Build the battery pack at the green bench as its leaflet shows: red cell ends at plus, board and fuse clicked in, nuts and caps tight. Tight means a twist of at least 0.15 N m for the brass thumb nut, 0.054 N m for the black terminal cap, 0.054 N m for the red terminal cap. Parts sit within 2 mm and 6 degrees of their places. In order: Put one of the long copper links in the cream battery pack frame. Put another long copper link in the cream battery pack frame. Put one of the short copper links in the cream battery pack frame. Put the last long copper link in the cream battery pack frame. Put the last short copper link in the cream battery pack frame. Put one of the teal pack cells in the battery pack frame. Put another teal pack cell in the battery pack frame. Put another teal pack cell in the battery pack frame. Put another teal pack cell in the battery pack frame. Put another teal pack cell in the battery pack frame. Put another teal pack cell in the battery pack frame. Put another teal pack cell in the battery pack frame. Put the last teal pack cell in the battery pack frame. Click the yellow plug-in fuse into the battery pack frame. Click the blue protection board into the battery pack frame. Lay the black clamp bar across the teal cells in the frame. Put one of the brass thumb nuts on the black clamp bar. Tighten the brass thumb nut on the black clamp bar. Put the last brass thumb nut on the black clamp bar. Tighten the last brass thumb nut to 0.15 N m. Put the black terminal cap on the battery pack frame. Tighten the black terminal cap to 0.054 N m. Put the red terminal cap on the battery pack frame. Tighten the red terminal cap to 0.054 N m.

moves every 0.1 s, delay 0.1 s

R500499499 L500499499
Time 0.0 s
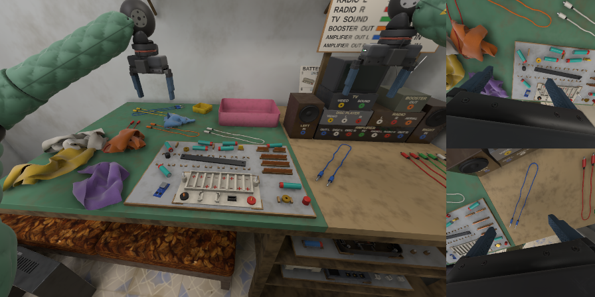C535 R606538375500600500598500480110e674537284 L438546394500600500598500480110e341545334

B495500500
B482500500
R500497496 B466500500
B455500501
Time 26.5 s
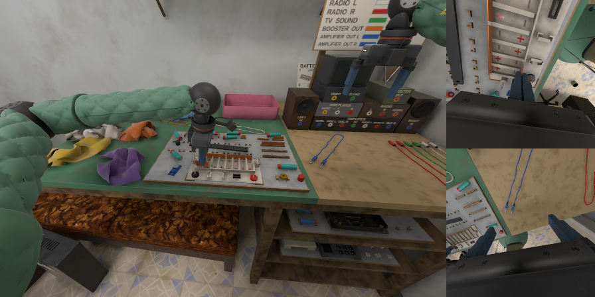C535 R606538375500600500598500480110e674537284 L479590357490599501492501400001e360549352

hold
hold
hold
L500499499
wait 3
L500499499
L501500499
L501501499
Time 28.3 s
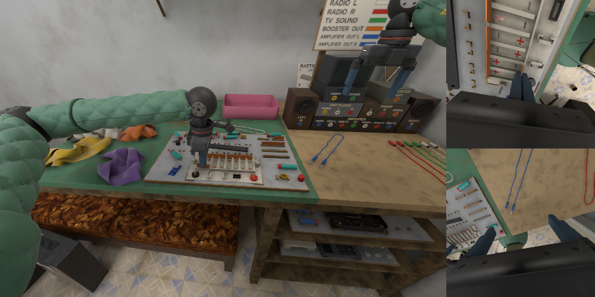C535 R606538375500600500598500480110e674537284 L479593357498600501493500400001e356553349

L500502498
hold
hold
L500499499
hold
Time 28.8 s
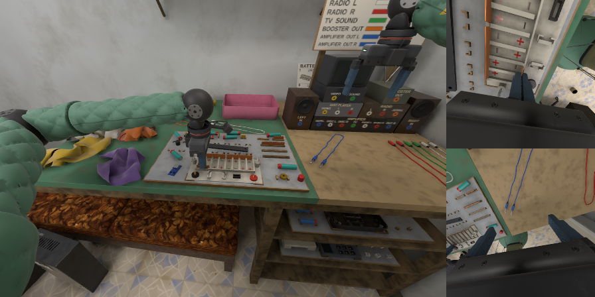C535 R606538375500600500598500480110e674537284 L479594357500600501493501400001e355553348

L500499499499500499514
L500499499499500499509
L500499499500500500500
hold
hold
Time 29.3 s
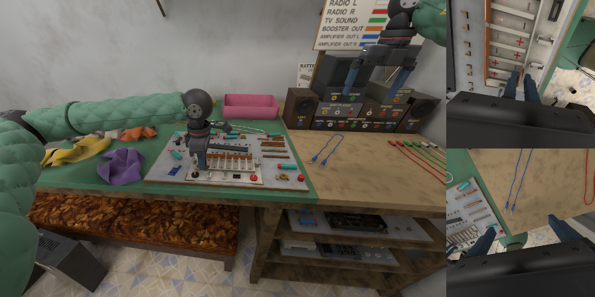C535 R606538375500600500598500480110e674537284 L479594357500600500493500400014e355554348

hold
hold
L499494499
L500489500
L503479501e505489504
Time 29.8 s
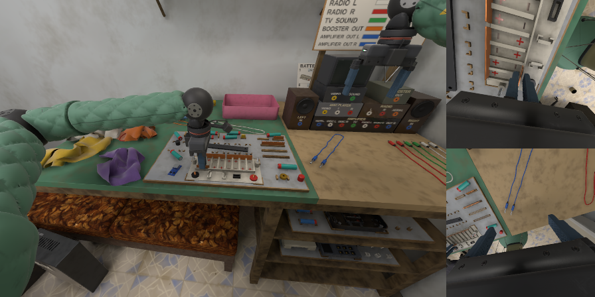C535 R606538375500600500598500480110e674537284 L479592357500600500493500400010e355553348

L509472504
L527476514
L546488524
L556497530
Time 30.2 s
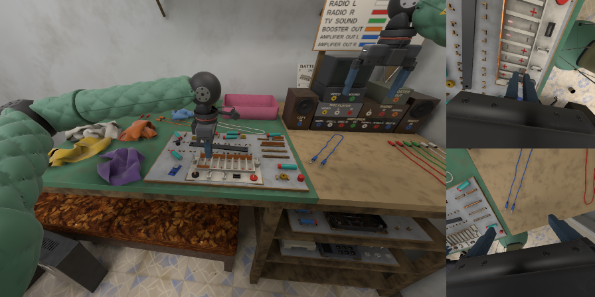C534 R606538375500600500598500480110e674537284 L488584362500600500493500400010e361548353

L558499531e560500532
L558498530e558498528
L558497531e560498525
L558499531e561501522
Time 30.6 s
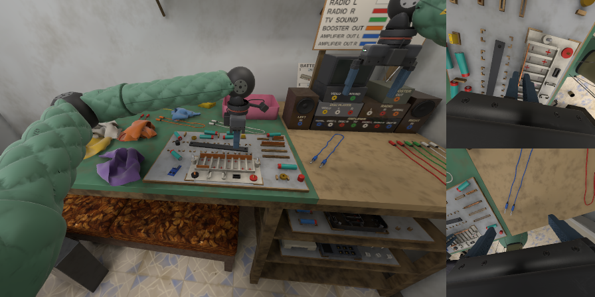C535 R606538375500600500598500480110e674537283 L512583375500600500493499400010e384547365

L557500531e559500518
L558500531
L557499531
L549503527
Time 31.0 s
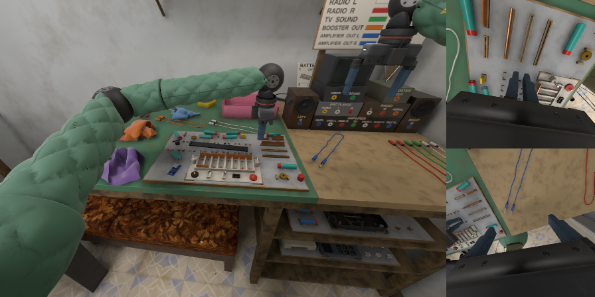C535 R606537375500600500598500480110e673536284 L539583390499600499493499400010e416545374

L537508521
L520513512
L506515504
L498510500
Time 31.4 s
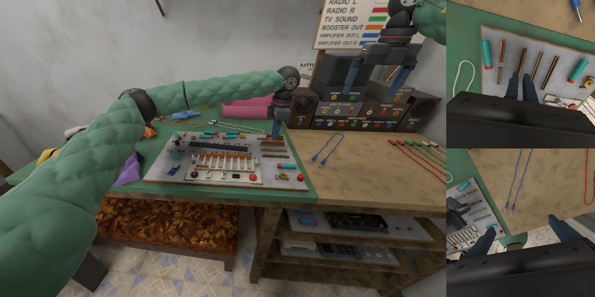C535 R605538375500600500598500480110e673536284 L549588396499600500493500400010e425547376

hold
hold
L499499500
hold
